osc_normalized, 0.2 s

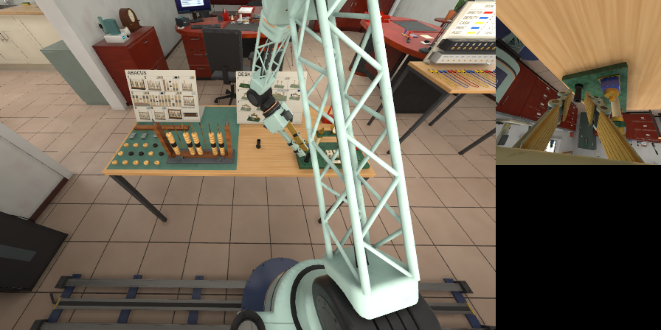R 631 -53 845, -36 -65 -67, 88 -48 0, 34. Base. Camera 55 211 1447, 62 1 -79, 1 -100 0

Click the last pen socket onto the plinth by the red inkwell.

[0.034, 0.075, 0.076, 0.059, -0.033, -0.052, 0.61, 0.000, 0.000, 0.000]
